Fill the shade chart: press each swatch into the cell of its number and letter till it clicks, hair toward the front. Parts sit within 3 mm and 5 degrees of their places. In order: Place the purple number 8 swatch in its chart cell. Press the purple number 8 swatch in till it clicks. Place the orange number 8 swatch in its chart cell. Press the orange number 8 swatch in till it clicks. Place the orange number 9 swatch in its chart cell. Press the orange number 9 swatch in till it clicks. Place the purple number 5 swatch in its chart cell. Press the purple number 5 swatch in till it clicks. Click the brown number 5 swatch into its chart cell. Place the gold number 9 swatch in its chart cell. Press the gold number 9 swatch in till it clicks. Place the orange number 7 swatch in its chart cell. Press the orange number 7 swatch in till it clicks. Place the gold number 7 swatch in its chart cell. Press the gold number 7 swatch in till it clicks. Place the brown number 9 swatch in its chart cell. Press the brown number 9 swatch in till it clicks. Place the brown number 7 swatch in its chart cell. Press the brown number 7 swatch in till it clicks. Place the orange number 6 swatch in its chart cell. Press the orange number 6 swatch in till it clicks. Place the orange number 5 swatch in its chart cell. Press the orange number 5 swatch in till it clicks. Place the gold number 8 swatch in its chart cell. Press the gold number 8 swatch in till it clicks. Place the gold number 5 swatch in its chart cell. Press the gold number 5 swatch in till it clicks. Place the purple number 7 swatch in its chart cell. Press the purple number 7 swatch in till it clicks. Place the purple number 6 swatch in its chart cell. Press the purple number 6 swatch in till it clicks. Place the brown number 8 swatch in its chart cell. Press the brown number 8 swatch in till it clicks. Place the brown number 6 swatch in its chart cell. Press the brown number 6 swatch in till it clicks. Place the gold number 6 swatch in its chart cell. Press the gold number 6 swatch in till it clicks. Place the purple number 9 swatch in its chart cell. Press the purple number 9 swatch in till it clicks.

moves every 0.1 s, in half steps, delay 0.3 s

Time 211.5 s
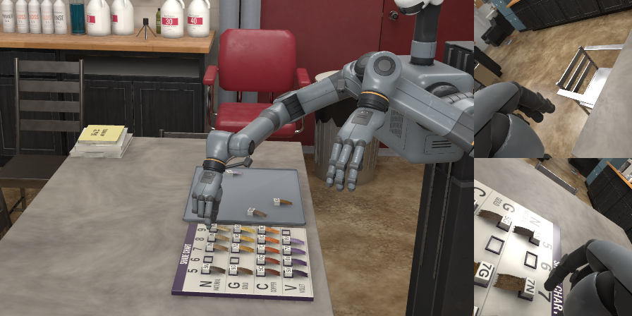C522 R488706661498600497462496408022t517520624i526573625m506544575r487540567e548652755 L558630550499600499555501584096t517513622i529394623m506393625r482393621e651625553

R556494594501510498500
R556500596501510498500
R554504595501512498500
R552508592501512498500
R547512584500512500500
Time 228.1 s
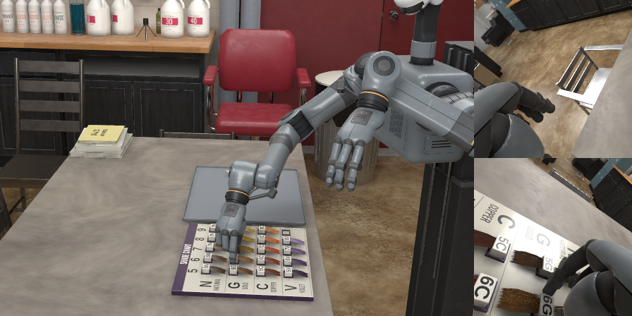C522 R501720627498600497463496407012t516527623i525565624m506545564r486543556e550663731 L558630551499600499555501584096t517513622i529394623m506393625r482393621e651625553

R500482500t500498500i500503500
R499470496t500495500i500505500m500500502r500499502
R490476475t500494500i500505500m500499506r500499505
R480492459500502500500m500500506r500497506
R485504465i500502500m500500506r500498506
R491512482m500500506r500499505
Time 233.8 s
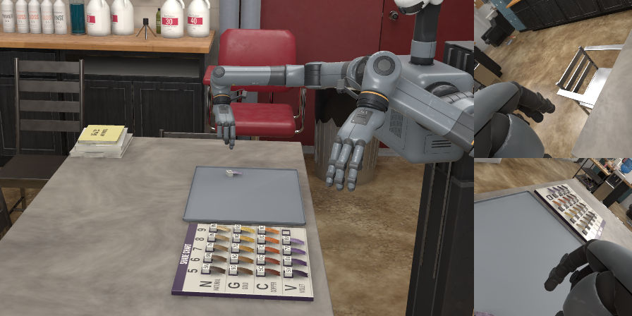C522 R497697790500600497513497401022t517520624i526573624m506544574r487540566e573635793 L558630550499600499555501584096t517513622i529394623m506393625r482393621e651625553

R500544500
R500540500500498500500
R500530500
R500520500
R499512502
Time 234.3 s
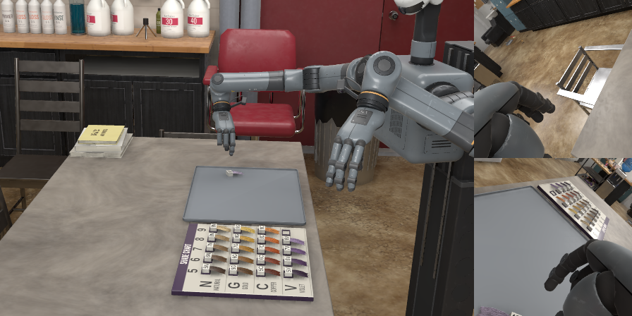C522 R498705790501600496513496401022t517520624i526573624m506544574r487540566e571640790 L558630550499600499555501584096t517513622i529394623m506393625r482393621e651625553

hold
hold
hold
R506522496501502498500
R510544491501504498500
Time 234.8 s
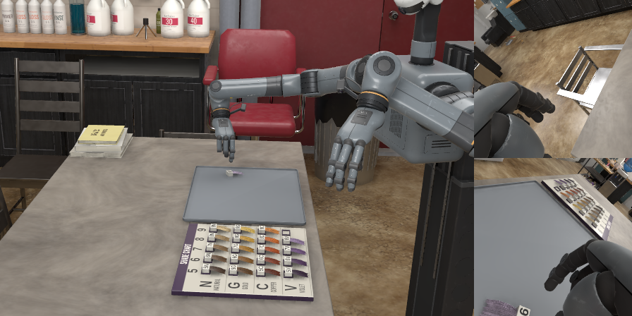C522 R497709790501600496514496401022t517520624i526573624m506544574r487540566e570641789 L558630550499600499555501584096t517513622i529394623m506393625r482393621e651625553

R509550493500504500500
R503542499
R500534500
R498524499t500503500i500499501
R500516500t500509500i500493501
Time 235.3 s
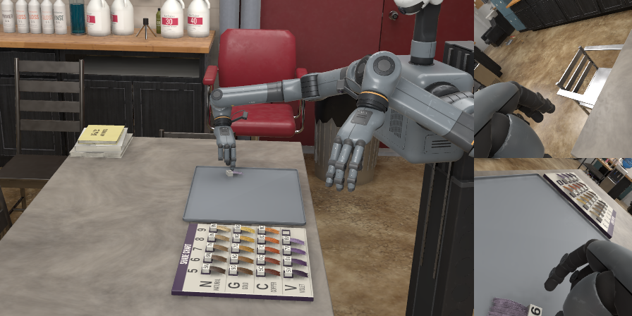C522 R499719789501600497512496401022t517520624i526573624m506544574r487540566e570645787 L558630551499600499555501584096t517513622i529394623m506393625r482393621e651625553

R501510503t500513500i499489500
R500506500t500508500i499489500
Rt500504499i499495499
Rt501507497i500492497m500500497r500500498
Rt501512496i499489495r500500497
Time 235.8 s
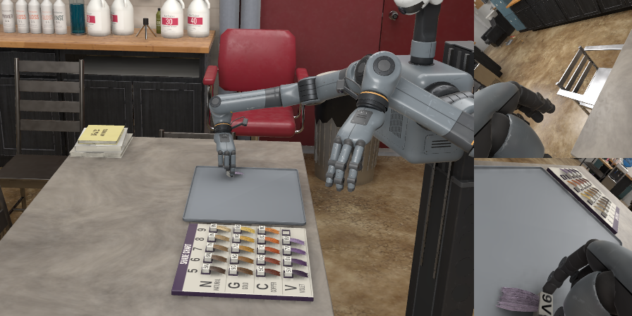C522 R499723789501600496512496401011t517528624i525566626m506544574r487540566e569647785 L558630550499600499555501584096t517513622i529394623m506393625r482393621e651625553

Rm500500497
Rt502512497i499489497m500500497r500500497
R501496498m500500497r500500497
R502484494m500500497
R504472489m500500497r500500497
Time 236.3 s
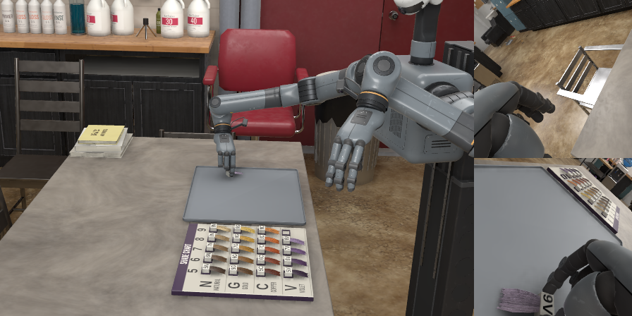C522 R499723789501600497512496401009t516529623i525565624m506544570r487540563e569647785 L558630551499600499555501584096t517513622i529394623m506393625r482393621e651625553

R512462470e535478533
R520458448500502500500m500500497r500501497e547470542
R528460427498504499500
R532464409498506499500
R534472402498508499500t503512497m500501498r500501499
